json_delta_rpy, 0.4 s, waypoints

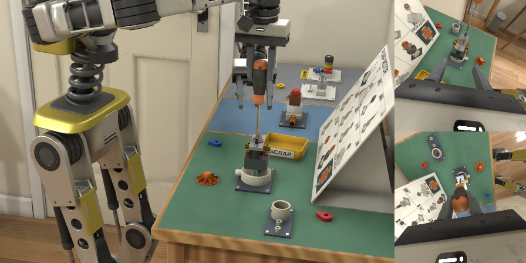R 499 -64 284, 0 1 -100, -99 -13 0, 32. L 443 65 155, 34 -71 -61, -90 -43 1, 60. Base. Camera 944 -1324 753, -39 82 -42, 90 43 1

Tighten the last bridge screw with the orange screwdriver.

{"right": {"position": {"x": -0.3, "y": -0.5, "z": 5.2}, "rotation": {"roll": 0.0, "pitch": 0.0, "yaw": 25.3}, "grip": 0.20}, "left": {"position": {"x": -0.4, "y": -0.2, "z": 0.0}}, "base": {"forward": -0.2, "left": 0.0, "turn_left": 0.0}}
